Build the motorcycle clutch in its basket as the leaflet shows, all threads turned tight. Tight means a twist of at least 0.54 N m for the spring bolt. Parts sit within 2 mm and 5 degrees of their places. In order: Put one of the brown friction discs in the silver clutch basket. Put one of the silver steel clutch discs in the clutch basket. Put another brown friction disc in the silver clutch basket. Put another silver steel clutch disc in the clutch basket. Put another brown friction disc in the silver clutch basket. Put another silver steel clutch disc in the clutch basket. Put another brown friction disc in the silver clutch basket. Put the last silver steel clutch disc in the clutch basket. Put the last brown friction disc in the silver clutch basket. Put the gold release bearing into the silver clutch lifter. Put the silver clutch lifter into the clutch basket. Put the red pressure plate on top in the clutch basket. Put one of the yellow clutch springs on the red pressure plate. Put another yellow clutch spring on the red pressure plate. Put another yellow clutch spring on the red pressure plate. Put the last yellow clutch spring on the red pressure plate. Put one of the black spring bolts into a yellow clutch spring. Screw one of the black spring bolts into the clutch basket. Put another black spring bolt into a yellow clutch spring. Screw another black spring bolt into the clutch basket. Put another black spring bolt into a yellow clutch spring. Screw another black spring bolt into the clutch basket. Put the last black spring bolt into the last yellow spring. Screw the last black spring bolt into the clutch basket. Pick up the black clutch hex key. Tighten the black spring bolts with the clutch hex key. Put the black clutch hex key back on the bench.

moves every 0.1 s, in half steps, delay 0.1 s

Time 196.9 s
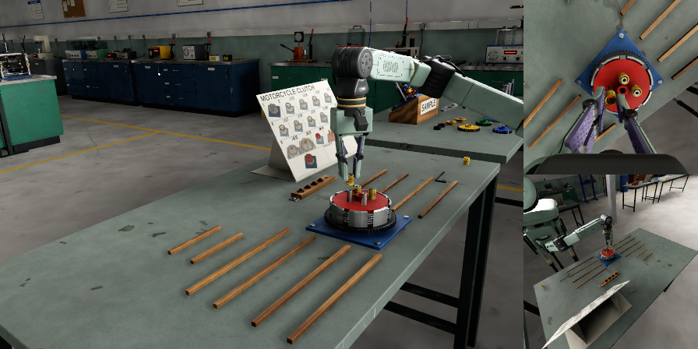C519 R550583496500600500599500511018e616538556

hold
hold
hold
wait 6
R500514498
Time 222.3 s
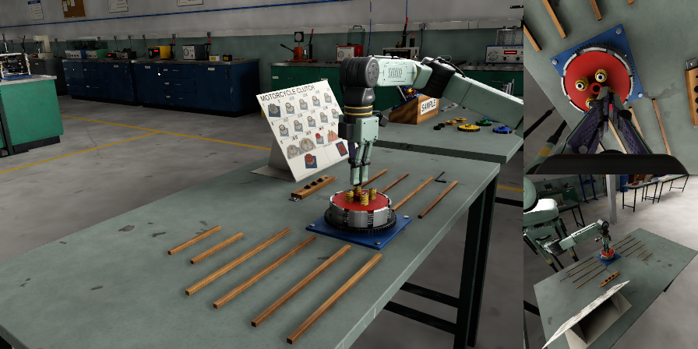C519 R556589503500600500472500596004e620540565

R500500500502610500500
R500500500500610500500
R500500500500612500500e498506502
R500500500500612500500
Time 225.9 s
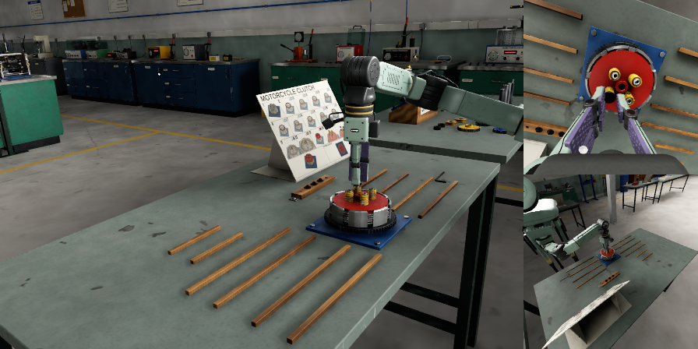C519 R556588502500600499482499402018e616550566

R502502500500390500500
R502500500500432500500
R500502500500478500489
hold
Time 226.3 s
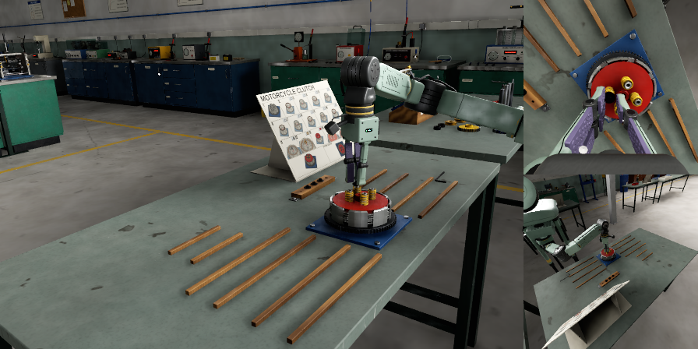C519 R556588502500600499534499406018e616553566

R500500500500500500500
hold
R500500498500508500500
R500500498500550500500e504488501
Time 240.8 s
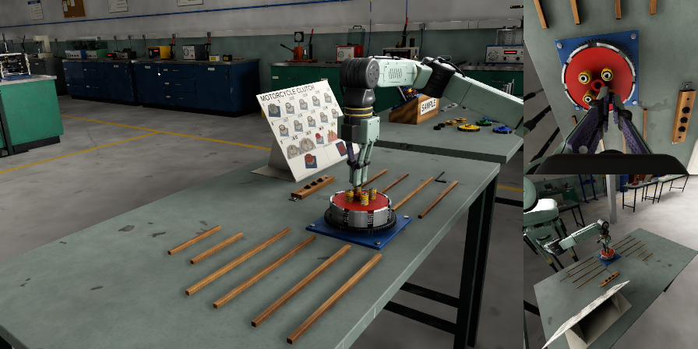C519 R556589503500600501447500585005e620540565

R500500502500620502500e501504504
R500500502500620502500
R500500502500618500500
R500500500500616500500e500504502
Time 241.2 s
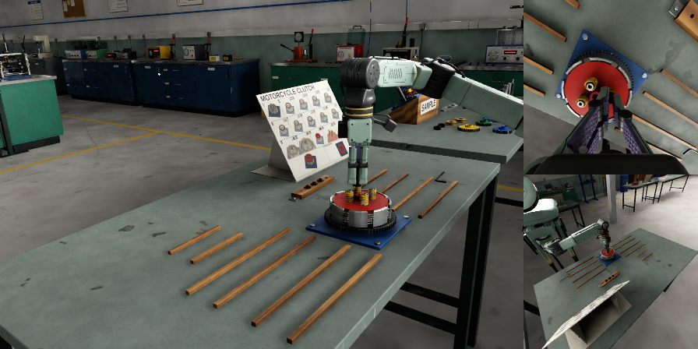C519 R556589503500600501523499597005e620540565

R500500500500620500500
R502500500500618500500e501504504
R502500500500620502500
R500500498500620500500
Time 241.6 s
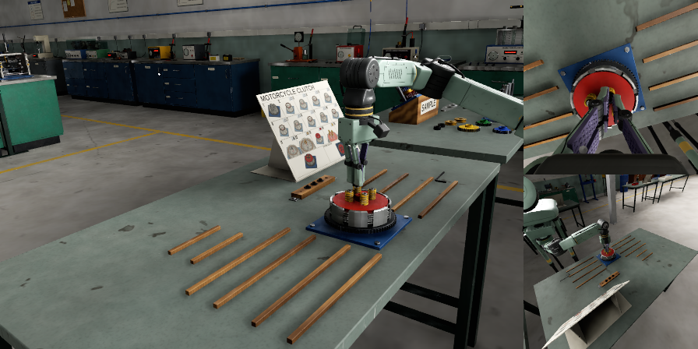C519 R556589503501600500591499542005e620540565

R500500498500616500500
R500500498500592500512e507478494
R500500500500544500500
R500500500500512500500
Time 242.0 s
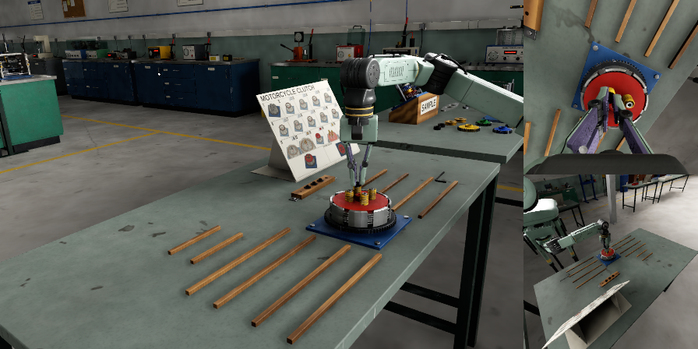C519 R556589503501600500596499471009e621537565

hold
hold
hold
R500500500500472500500
R500498502500426500500
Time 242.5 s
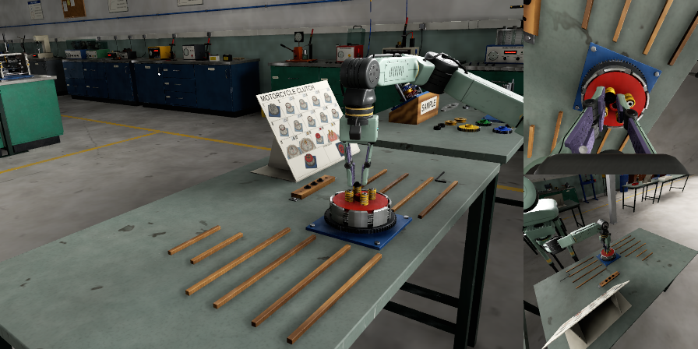C519 R556589503501600500596499472018e621537565

R500498502500394500500e493522506
R500500502500382500500
R498500502500380500500e490524502
R498500502500382500500
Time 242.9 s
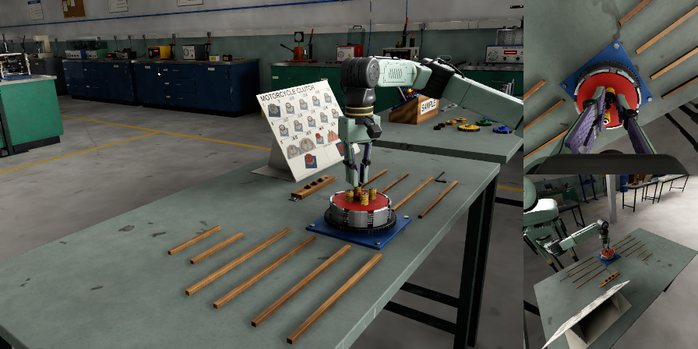C519 R556589503500600500593500538018e620541566

R498500500500384500500e492520500
R498500500500380500500
R498500500500382500500e492520500
R496502501500384502500
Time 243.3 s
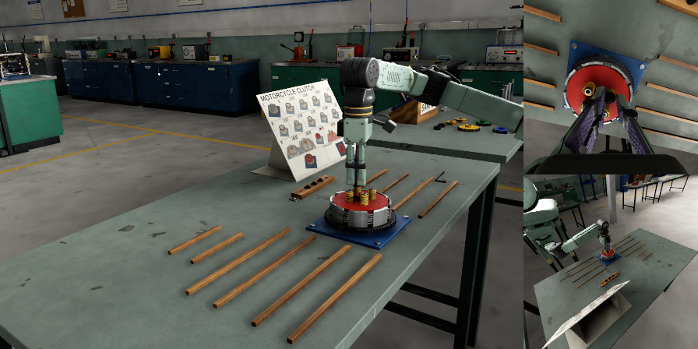C519 R556589503501600500527500596018e618546566

R498500498500384502500e494516499
R498500498502382500500
R497500496502380500500e499498496
R500502498500380500500e502488498
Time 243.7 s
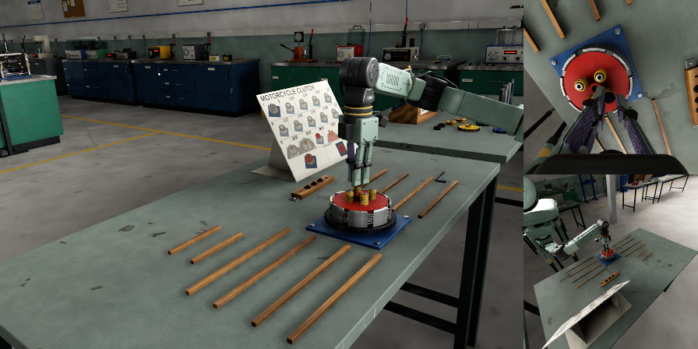C519 R555589503500600500443499582018e616551566

R500500500500384500500
R500498498500382500500e496512499
R499500496500382500500e500496498
R502500498500380500500e504488501
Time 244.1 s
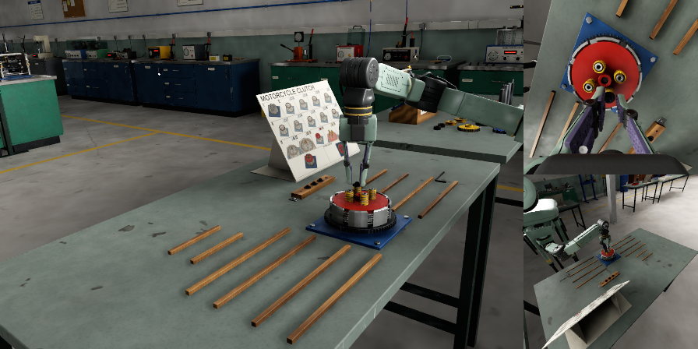C519 R555589503500600500400500507018e616551566

R502500500500384500500
R502500498500384500500e496512499
R502502498500380500500e500498500
R502500500500384500500e504488501
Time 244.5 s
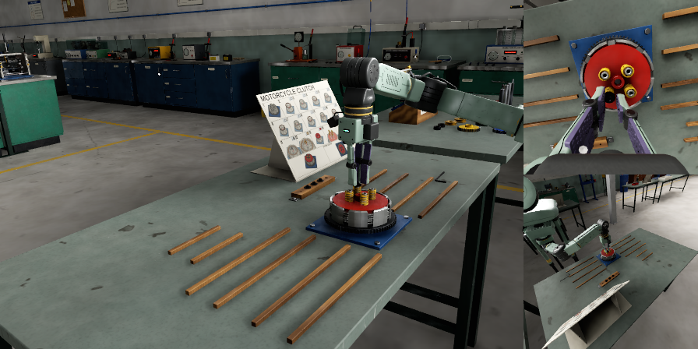C519 R555589502500600500433500426018e616551565

R502500502500382500500e502498502
R502502500500384500500
R502502500500410500500e496514501
R502502500500456500500
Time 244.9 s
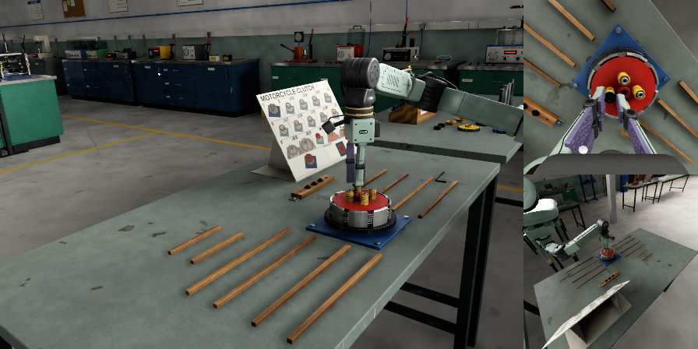C519 R556589502500600500516500401018e616551566

R500500500500488500489
hold
hold
hold
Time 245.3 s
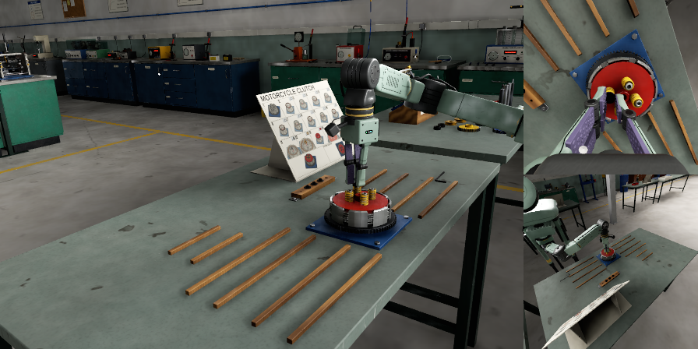C519 R556589502500600500535500406011e616552566

hold
hold
R500500498500526500500
R498500498500570500500e504490501
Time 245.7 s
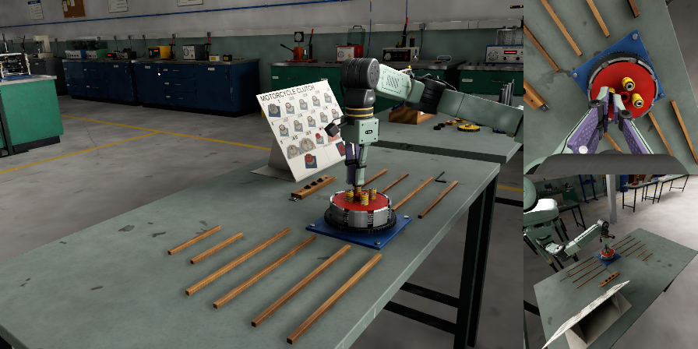C519 R556589502500600500532500405005e616552566

R498500498498600500500
R498500498498610500500e506482501
R498500498500614500500
R498500498500612500500e505480497
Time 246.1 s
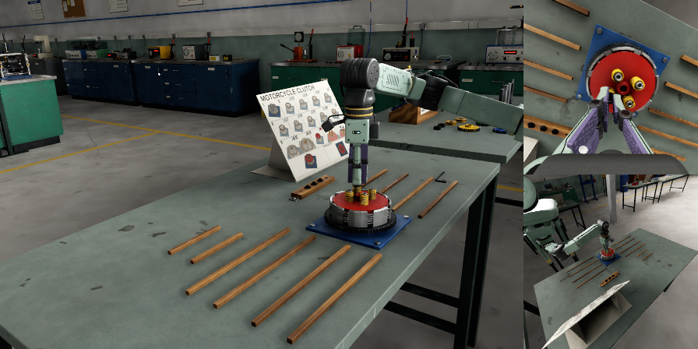C519 R556589502500600500452500412005e617548566

R496500499500612500500
R496500501500610502500e506480499
R496500501500612502500e508476498
R496500501500612500500
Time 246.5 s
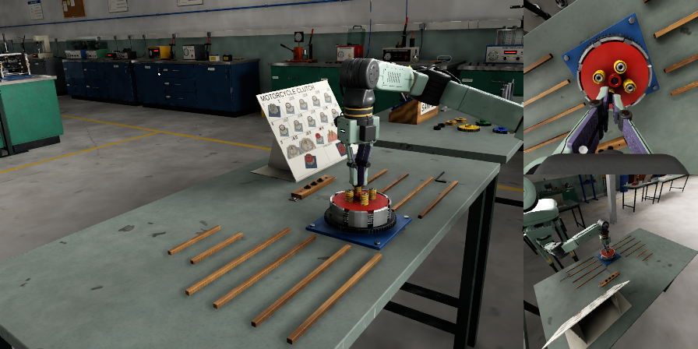C519 R556589503500600500405500468005e618545565

R496500501500610500500e509476496
R498500500500612502500
R498500502500610502500
R498500502500612500500e500500502
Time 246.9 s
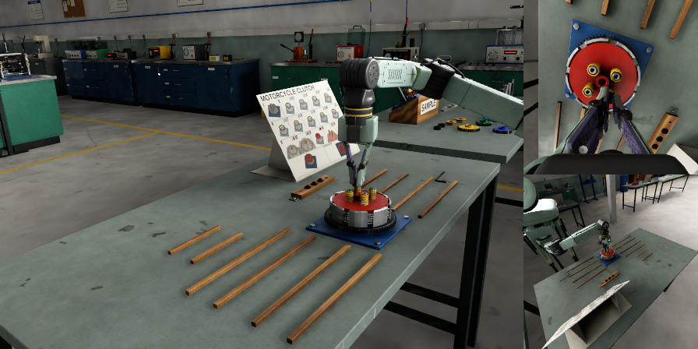C519 R556589503500600501418500557005e620540565

R498500502500612500500
R498500502500612502500e500502502
R498500502500612502500
R500500502500612500500
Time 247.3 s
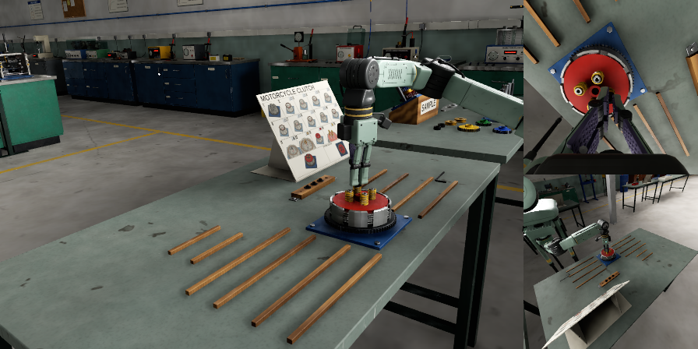C519 R556589503500600501478499598005e620540565

R500500502500610500500e498506502
R500500500500614502500
R500500500500612502500
R500500500500612500500e500504502
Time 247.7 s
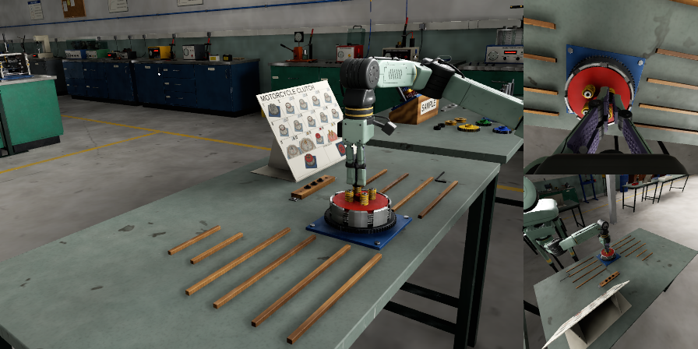C519 R556589503500600500566500576006e620540565

R500500500500588500500
R500502500500540500500
hold
hold
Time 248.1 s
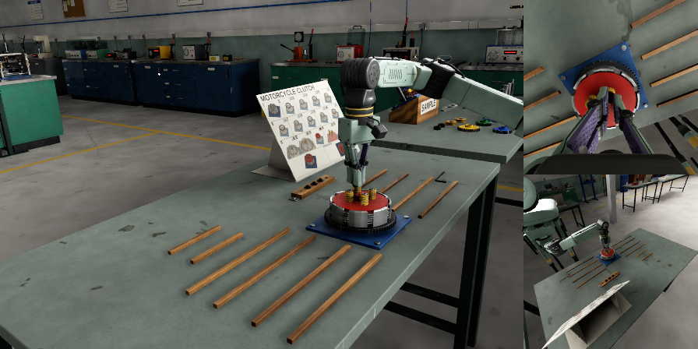C519 R556589503500600500590500544007e620540565

R500502502500500500511
hold
hold
hold
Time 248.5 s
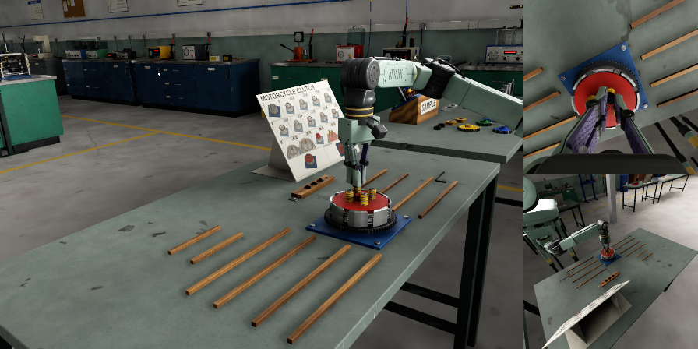C519 R556590503500600500590500544014e620540565

hold
hold
R500496500
R500484500
R500470500
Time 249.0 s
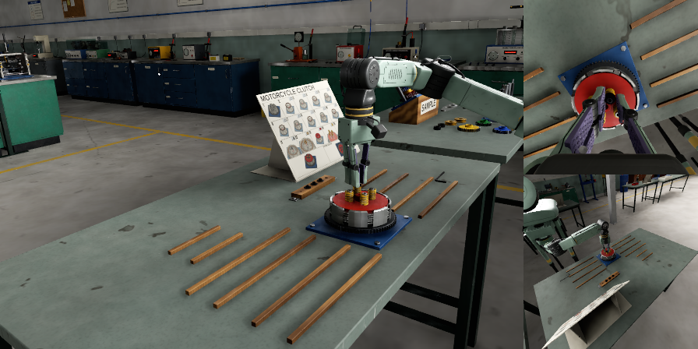C519 R556589503500600500590500544018e620540566

R500466500
R500470500
R500482500
hold
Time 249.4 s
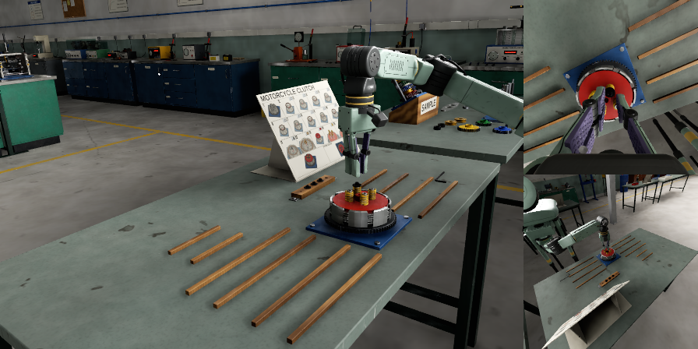C519 R556582503500600500590500544018e621538564

hold
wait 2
R490506520500484500500
R479512545500464500500e501514516
R466520572500444500500e503524526
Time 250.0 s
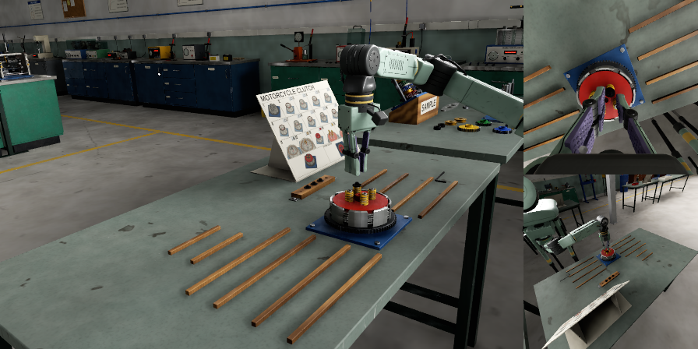C519 R556582505500600500587500548018e621538565

R457524588500430500500e504530528
R453526599500420500500e501536526
R452526604500418500500e502534522
R450528606500416500500e499532515
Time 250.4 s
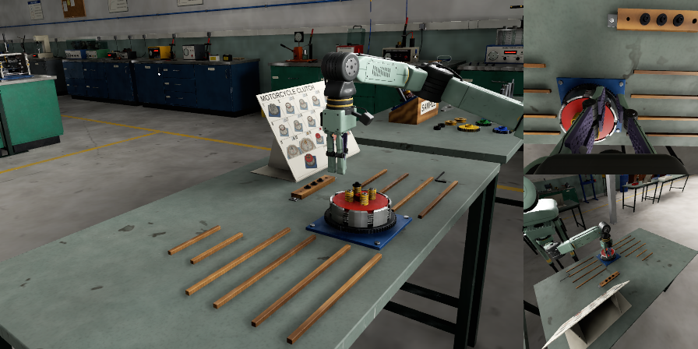C519 R547587523501600500554500584018e621545570

R451528602500418502500e496528509
R452526597500420502500e494522501
R457522590500426502500
R467518570502442502500
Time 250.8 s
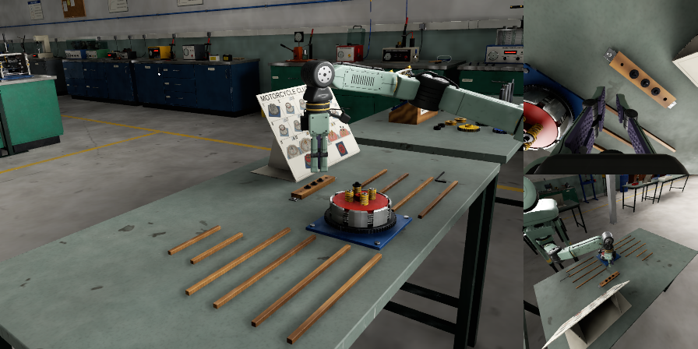C519 R536593545501600499495501600018e620551572

R477514548502460502500
R486506523502478502500
hold
R500498500
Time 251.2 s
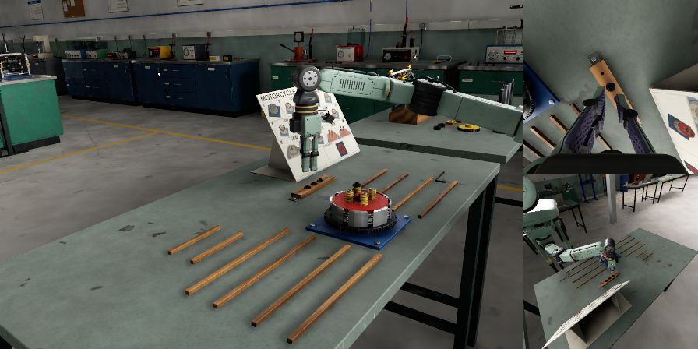C519 R531596556501600500464501593018e618554570

hold
hold
hold
hold
R498520500
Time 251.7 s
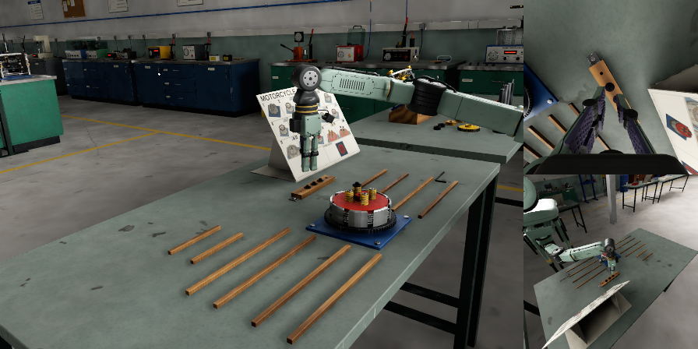C519 R531596556500600500464500593018e618554570

R498538500
R498550500
R500548500
R500542500498500500500e504516511
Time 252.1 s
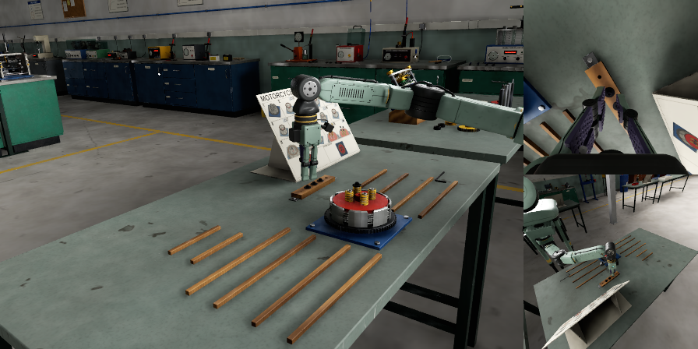C519 R530604557500600500464500593018e618557572

R500530500
hold
R500504500
hold
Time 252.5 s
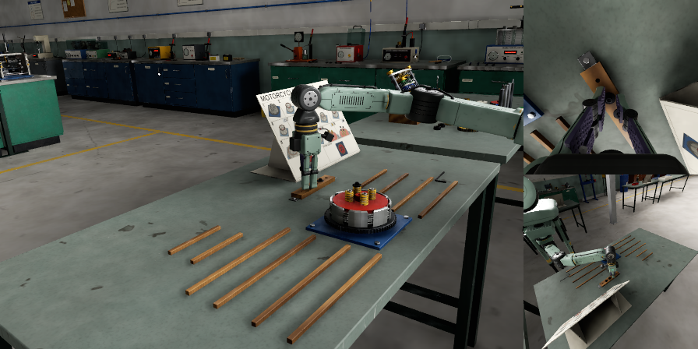C519 R531610557500600499464501593018e619560573

R500500500500500500482
hold
hold
hold
R500502500
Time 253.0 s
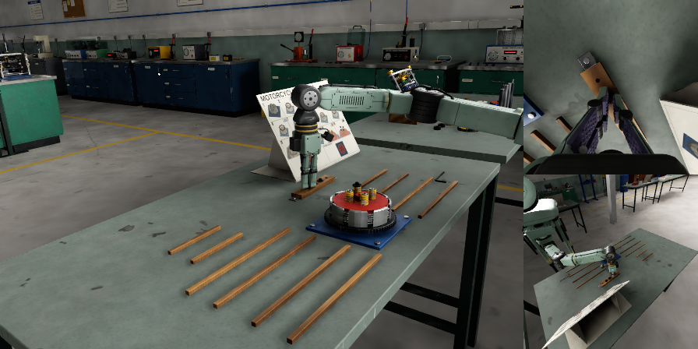C519 R531609557500600499464501593006e619560573

hold
hold
hold
hold
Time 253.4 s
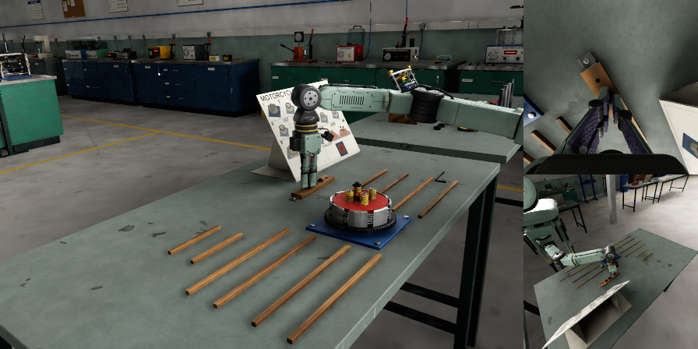C519 R531609557500600499464501593004e619560573

hold
hold
hold
R500480498500498500500
R502460491500490500500
